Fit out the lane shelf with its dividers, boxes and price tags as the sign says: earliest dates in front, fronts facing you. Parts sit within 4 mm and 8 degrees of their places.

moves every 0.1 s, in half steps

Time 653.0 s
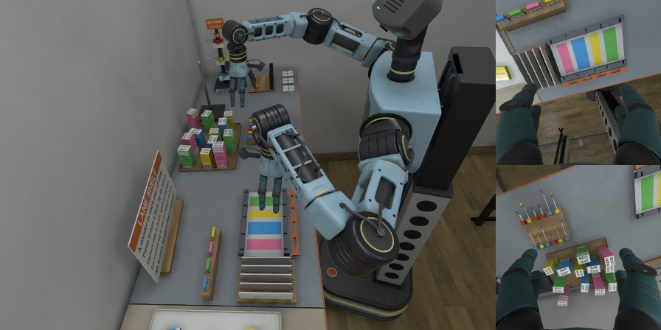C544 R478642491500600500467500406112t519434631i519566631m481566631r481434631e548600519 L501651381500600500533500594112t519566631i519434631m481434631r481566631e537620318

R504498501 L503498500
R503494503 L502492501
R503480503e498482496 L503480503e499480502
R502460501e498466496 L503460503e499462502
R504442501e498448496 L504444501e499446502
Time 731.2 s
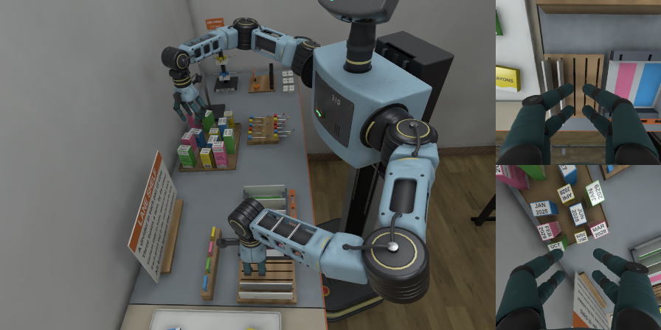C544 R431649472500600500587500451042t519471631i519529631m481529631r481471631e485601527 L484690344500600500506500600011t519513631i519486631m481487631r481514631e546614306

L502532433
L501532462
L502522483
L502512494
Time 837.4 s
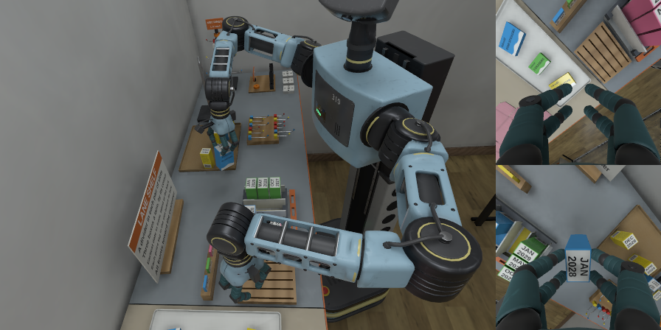C544 R461660437489599501436492576031t519477631i519523631m481523630r481476630e476595512 L481659320500600500575499567017t519516631i519484631m481483631r481516631e555604302

R586486371506438505500
R586488371507438504500
R588488373507440504500e479478356
R588490373507440504500e491480353
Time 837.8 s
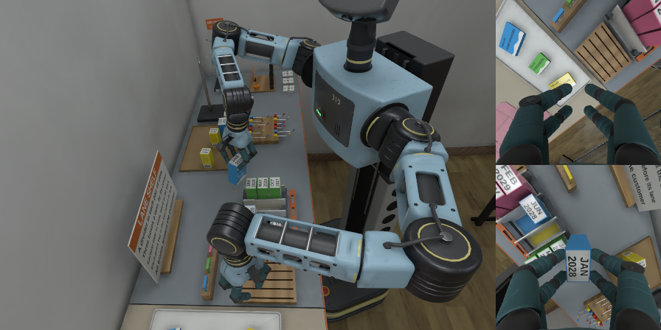C544 R472658419486599502417487554031t519477631i519523631m481523630r481476630e470591491 L481659320500600500575500567017t519516631i519484631m481483631r481516631e555604302

R588490373507440504500
R585492376507442504500
R579492383507444504500
R566494404506454502500
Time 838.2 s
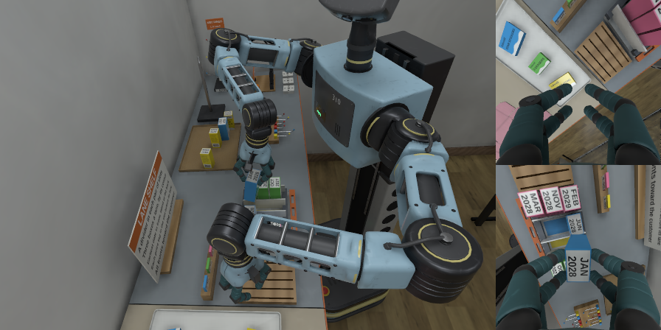C544 R486656397483598502404483521031t519477631i519523631m481523630r481476630e472589467 L481659320500600500575499567017t519516631i519484631m481483631r481516631e555604302

R549496431503466503500
R531496461500480500500
R516498482
hold
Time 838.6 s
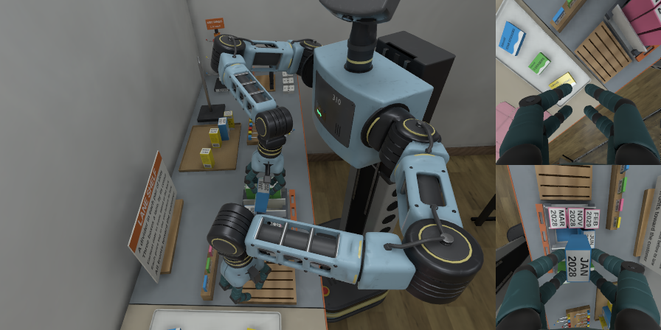C544 R492656388482598502402482506031t519477631i519523631m481523630r481476630e474589458 L481659320500600500575499567017t519516631i519484631m481483631r481516631e555604302

hold
hold
hold
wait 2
R500500506
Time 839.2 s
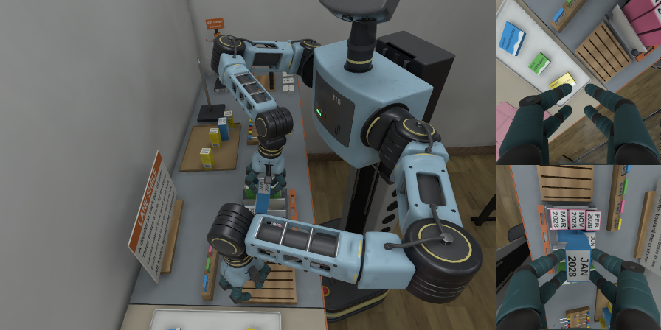C544 R493656388482598501402482505031t519477631i519523631m481523630r481476630e475589457 L481659320500600500575499567017t519516631i519484631m481483631r481516631e555604302

hold
hold
R502498504
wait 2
R502504504
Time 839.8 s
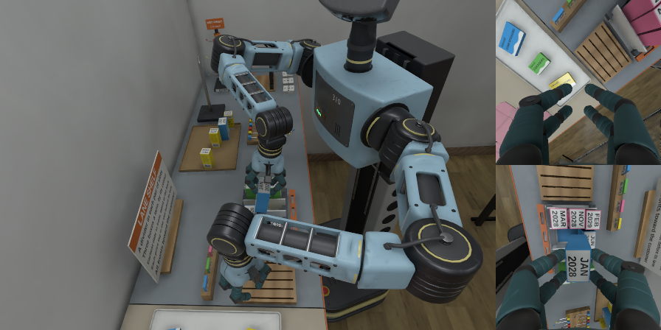C544 R493656388482598501402482506031t519477631i519523631m481523630r481476630e474589458 L481659320500600500575499567017t519516631i519484631m481483631r481516631e555604302

R502510504500498500500
R502528504
R502546504501498498500
R502566501
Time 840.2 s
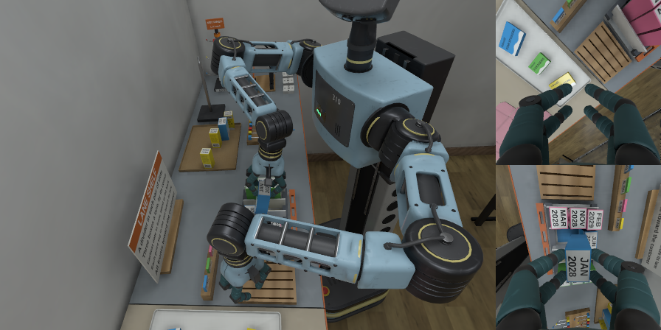C544 R493659388482598501402482505031t519477631i519523631m481523630r481476630e474591457 L481659320500600500575499567017t519516631i519484631m481483631r481516631e555604302

R502578501
R500586503
R502588504
R502584504
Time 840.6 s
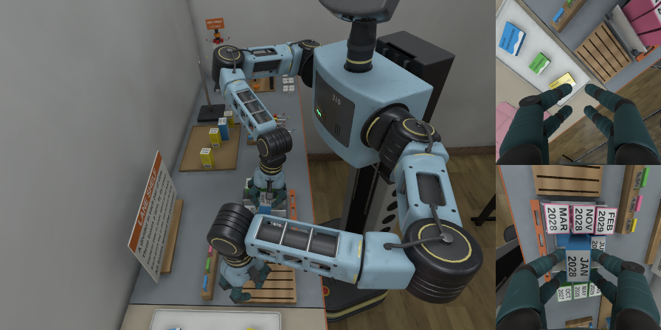C544 R492671388483599502402483504031t519477631i519523631m481523630r481476630e473597455 L481659320500600500575499567017t519516631i519484631m481483631r481516631e555604302

R503578503
R503562503
R503548503
R502532504
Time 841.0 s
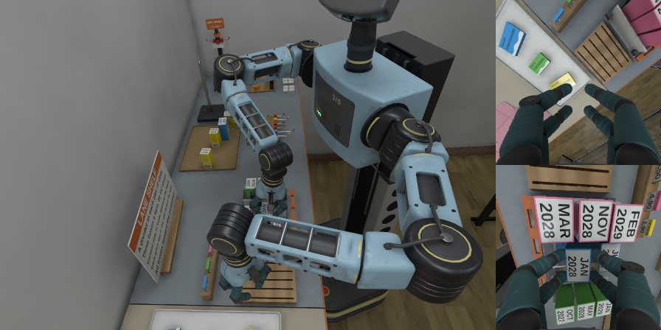C544 R493684388483599502402483504031t519477631i519523631m481523630r481476630e473603453 L481659320500600500575499567017t519516631i519484631m481483631r481516631e555604302

R500520503
hold
hold
hold
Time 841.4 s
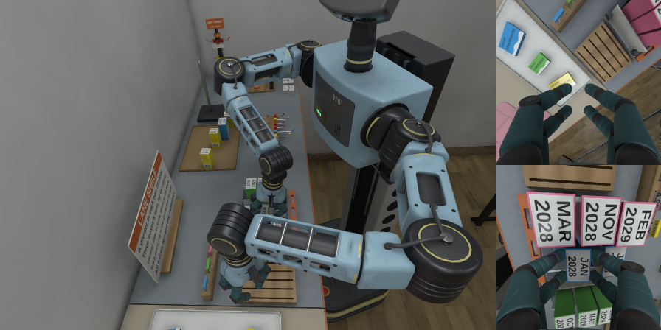C544 R493686388483599501402483504031t519477631i519523631m481523630r481476630e473604453 L481659320500600500575499567017t519516631i519484631m481483631r481516631e555604302

hold
Rt500504499i500494499m500494499r500506499
Rt500501500i500500501m500501500r500501500
Rt500498500i500502500m500502500r500498500
Rt500496500i500503500m500503500r500496500
hold
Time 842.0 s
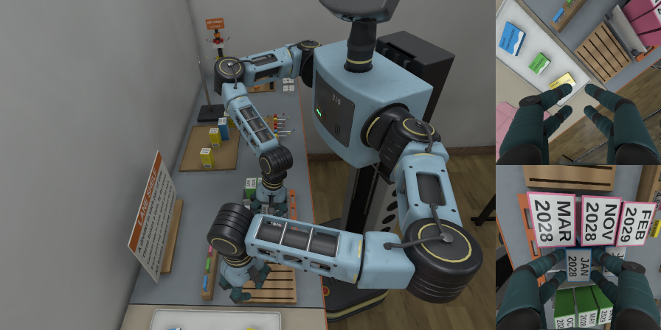C544 R493686388483599501402483504034t519475631i519526631m481525631r481475631e473604453 L481659320500600500575499567017t519516631i519484631m481483631r481516631e555604302

hold
Rt500499500i500502500m500502500
Rt500499500m500502500
R502494501r500499500
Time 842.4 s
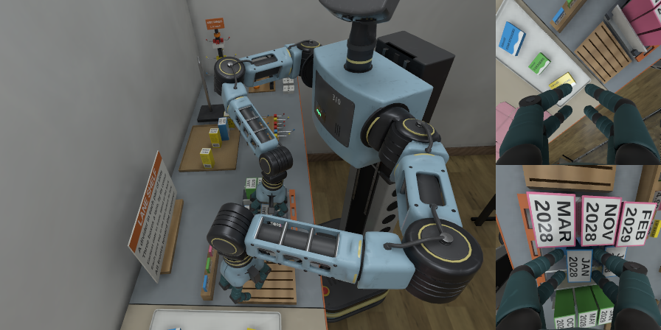C544 R493686388483599501402483504039t519472631i519527631m481527631r481472631e473604453 L481659320500600500575499567017t519516631i519484631m481483631r481516631e555604302

R502484501i500501500
R499466507499504502500
R496446520497510500500e495464525
R488442542496528499500t500499500m500501500
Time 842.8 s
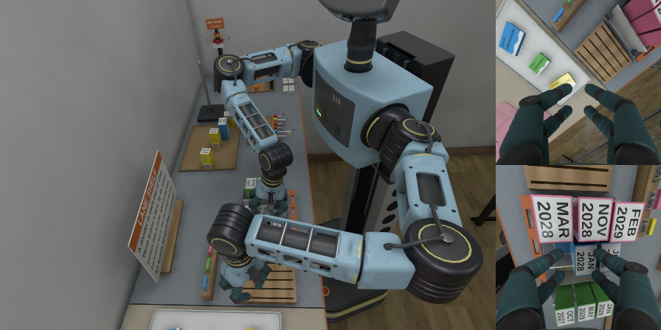C544 R492682389483598501402483506041t519472631i519528631m481528631r481471631e473601454 L481659320500600501575499567017t519516631i519484631m481483631r481516631e555604302

R476452574491548498500
R466472605490568497500
R457488627487584497500
R454500640485594495500
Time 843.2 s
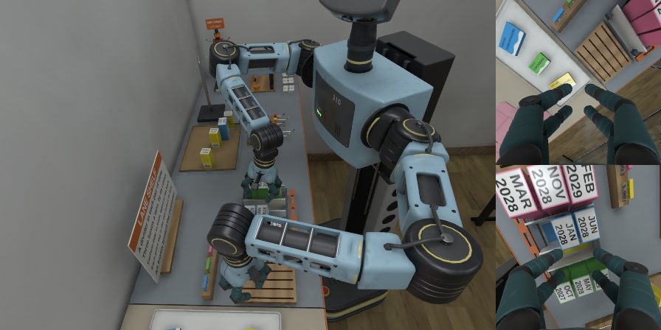C544 R488676402484599501408485537042t519471631i519529631m481529631r481471631e469597469 L481659320500600501575499567017t519516631i519484631m481483631r481516631e555604302

R452506646485598495500
R452508648487600494500
R453510650490600494500
R453510650490600494500e543514665
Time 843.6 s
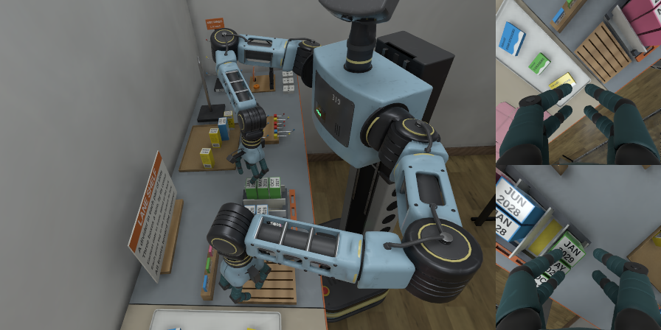C544 R480677425488599500440493580042t519471631i519529631m481529631r481471631e470598495 L481659320500600501575499567017t519516631i519484631m481483631r481516631e555604302

R453510650491600495500e559518661
R452508648491600495500e576524652
R452510648491602495500e591532643
R452510648494602495500
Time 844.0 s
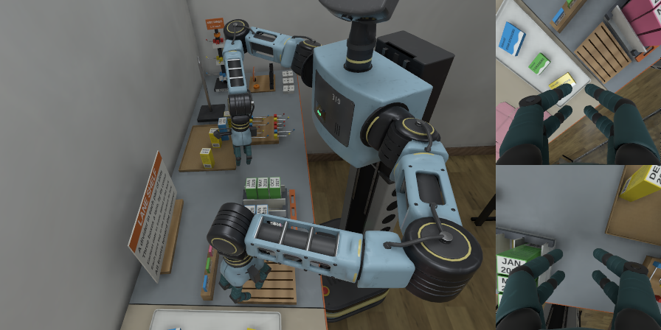C544 R473678445490600500483499599042t519471631i519529631m481529631r481471631e481601521 L481659320500600501575499567017t519516631i519484631m481483631r481516631e555604302

R452510648494602495500
R452510648494600495500
R452510648495600496500
R452510651497600495500
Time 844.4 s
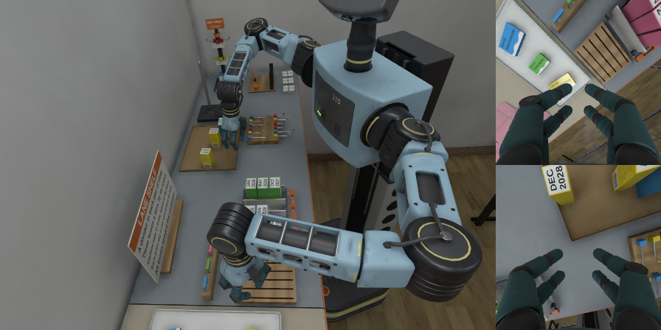C544 R465680468494600499537503593042t519471631i519529631m481529631r481471631e499608539 L481659320500600500575499567017t519516631i519484631m481483631r481516631e555604302

R452510651497602495500
R452510651498602493500
R451510650500602494500
R453510647500600494500
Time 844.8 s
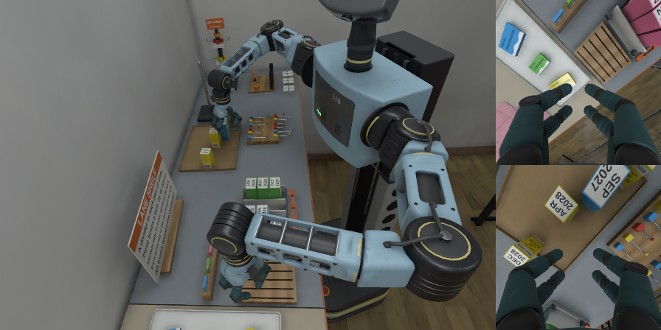C544 R456681494497600499584503554042t519471631i519529631m481529631r481471631e513614546 L481659320500600500575499567017t519516631i519484631m481483631r481516631e555604302

R454510643501596496500e535516509
R460508626501584496500
R469506600503566497500
R481504568503546497500
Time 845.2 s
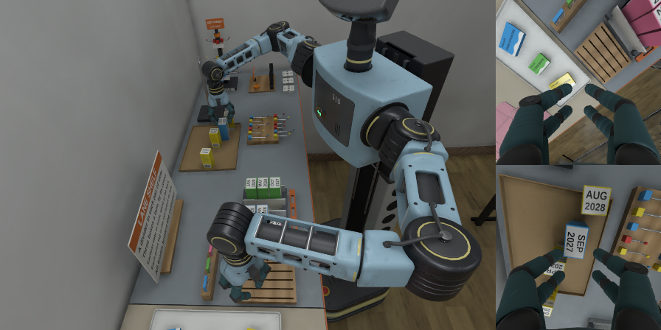C544 R449683514500600499600500510042t519471631i519529631m481529631r481471631e517616547 L481659320500600500575499567017t519516631i519484631m481483631r481516631e555604302

hold
hold
R500498506502504501500
R502498501
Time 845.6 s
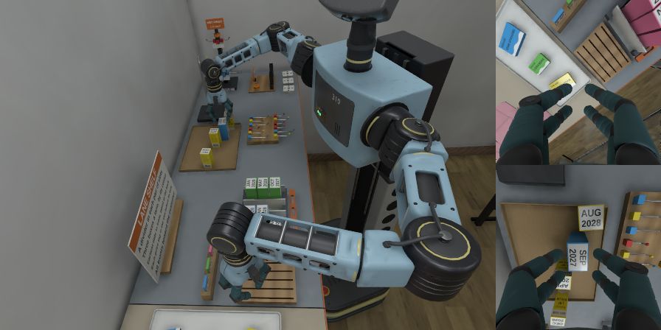C544 R447683518500600500600500498042t519471631i519529631m481529631r481471631e517616547 L481659320500600500575499567017t519516631i519484631m481483631r481516631e555604302

hold
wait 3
R503500497
hold
hold
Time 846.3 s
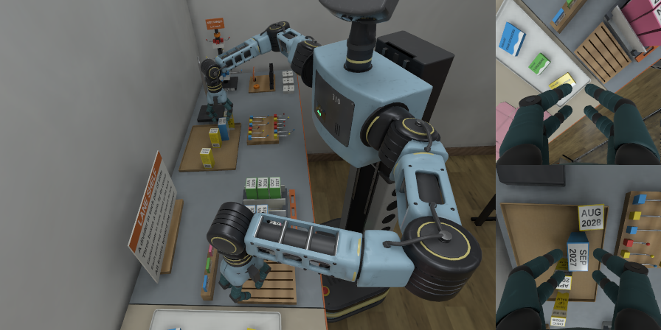C544 R447683518500600500600500498042t519471631i519529631m481529631r481471631e517616547 L481659320500600500575500567017t519516631i519484631m481483631r481516631e555604302

hold
R503506500
R502516501
R502526501
R502532501t500504500i500495500m500496500r500504500
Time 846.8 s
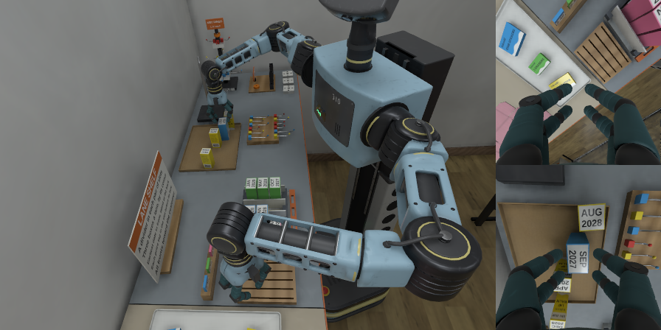C544 R447685518500600500600500498042t519471631i519529631m481529631r481471631e517615547 L481659320500600500575500567017t519516631i519484631m481483631r481516631e555604302

R501530498
R503526500t500504500m500496500r500504500
Rt500501500i500497499
Rt500504499i500492498m500493499r500507499
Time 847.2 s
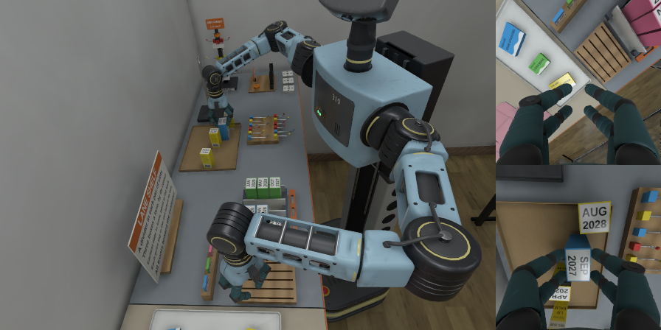C544 R447689518500600500600500498034t519474631i519525631m481525631r481475631e516615547 L481659320500600500575500567017t519516631i519484631m481483631r481516631e555604302

Rt500507498i500487496m500488497r500512497
Rt500508498m500488497r500512497
hold
Rm500490497
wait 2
R501484498500498500500
R503464497
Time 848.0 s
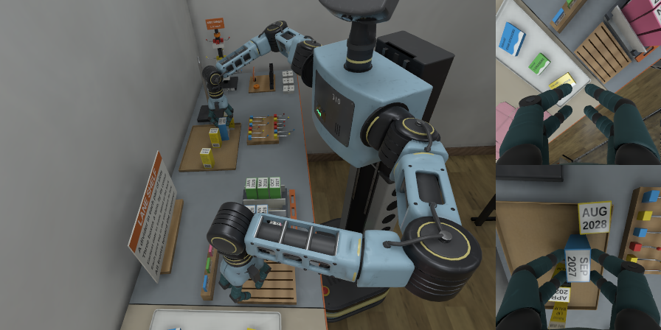C544 R447690518500600500600500498031t519476630i519523630m481523630r481476631e516615547 L481659320500600500575499567017t519516631i519484631m481483631r481516631e555604302

R505430491500494500500
R510402482500488500500
R517388465502476501500
R526392446500464503500
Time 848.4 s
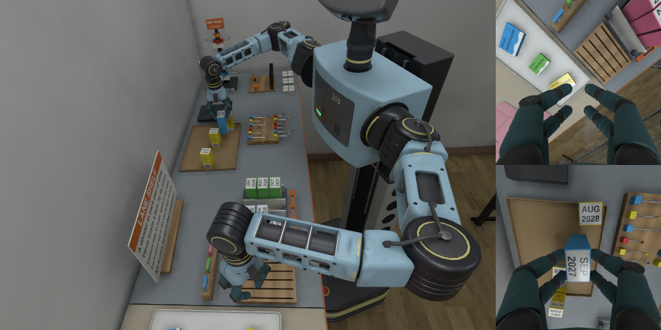C544 R448677516500600500600500504031t519476630i519523630m481523630r481476631e518615547 L481659320500600500575499567017t519516631i519484631m481483631r481516631e555604302

R536416421500446503500
R546442397502430504500
R554464378503416503500
R559478366503408503500
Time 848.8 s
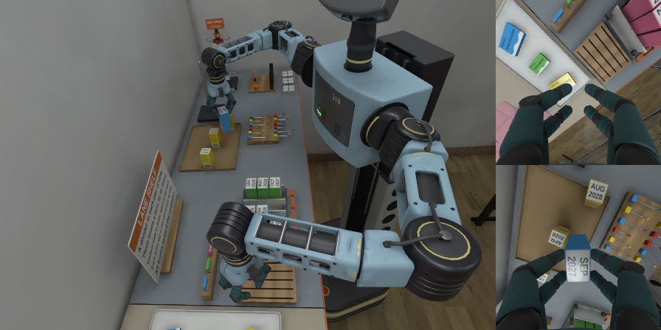C544 R454666502497600501593503537031t519476630i519523630m481523630r481476631e517614547 L481659320500600500575499567017t519516631i519484631m481483631r481516631e555604302

R563484362503406503500
R563488359502404504500
R566488359503404505500
R564488357505404504500e407454452
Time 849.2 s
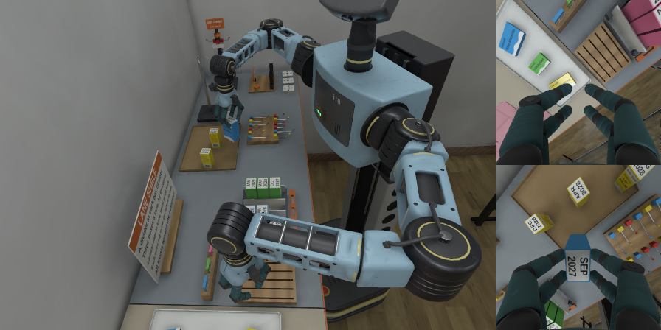C544 R463663480494600501563503578031t519476630i519523630m481523630r481476631e508610544 L481659320500600500575499567017t519516631i519484631m481483631r481516631e555604302

R566488359505404504500e396442434
R564488360507404504500
R564488360507404504500
R564488360507404504500
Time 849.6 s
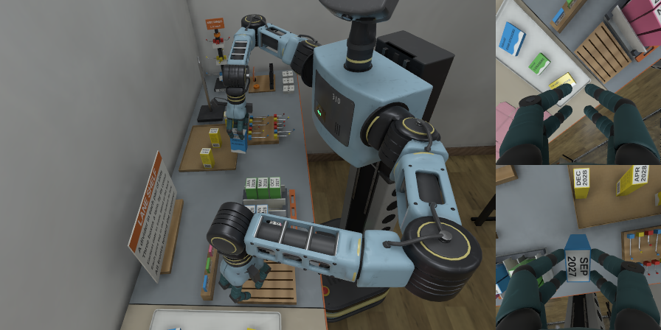C544 R472662458491600502516500599031t519476630i519523630m481523630r481476631e490601532 L481659320500600500575500567017t519516631i519484631m481483631r481516631e555604302

R566488359507402504500e401440360
R566490359507402504500e416442343
R566490359509404502500e429452334
R566490359510404503500e446462330
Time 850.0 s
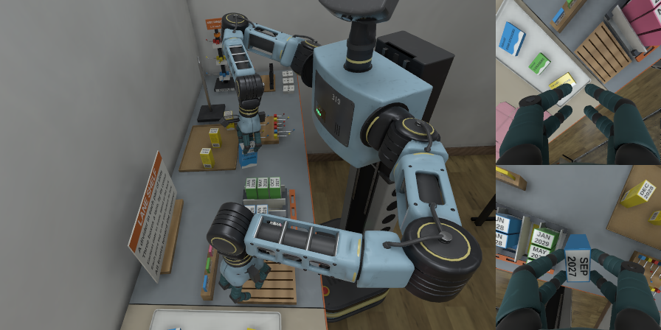C544 R482660436487599502464494593031t519476630i519523630m481523630r481476631e476591509 L481659320500600500575500567017t519516631i519484631m481483631r481516631e555604302

R566488359510404503500
R566488359510404503500
R566488359513404503500
R566488362513404503500
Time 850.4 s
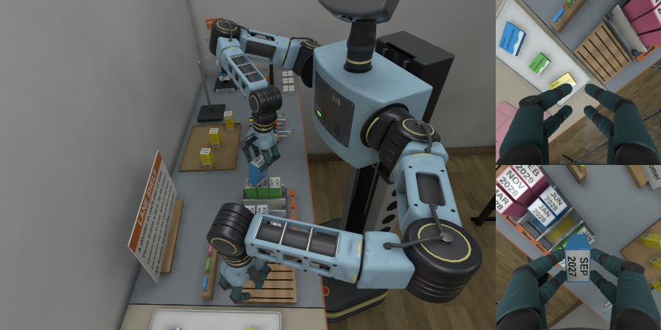C544 R490658416484599502427487568031t519476630i519523630m481523630r481476631e471587481 L481659320500600500575500567017t519516631i519484631m481483631r481516631e555604302

R565490366513408503500
R561490373513414503500
R550492395509430502500
R538494425507446501500
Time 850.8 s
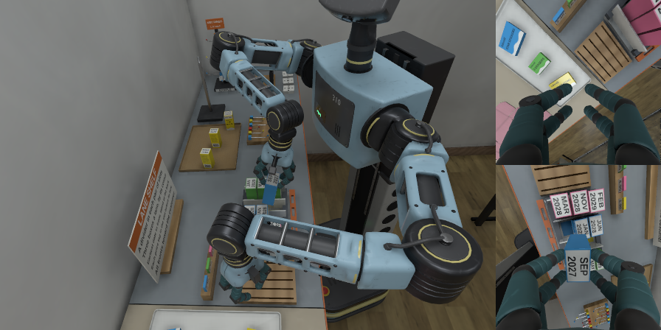C544 R500656393481598502404481520031t519476630i519523630m481523630r481476631e475588458 L481659320500600500575499567017t519516631i519484631m481483631r481516631e555604302

R524496457
R513498479500482500500
R505498494
hold
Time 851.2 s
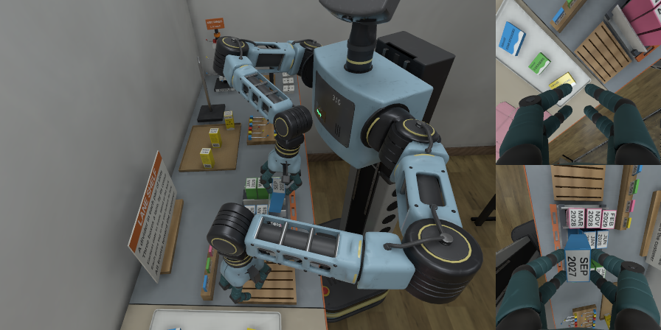C544 R503656387481598501402481506031t519476630i519523630m481523630r481476631e477589453 L481659320500600500575499567017t519516631i519484631m481483631r481516631e555604302

hold
hold
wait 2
R500500506
hold
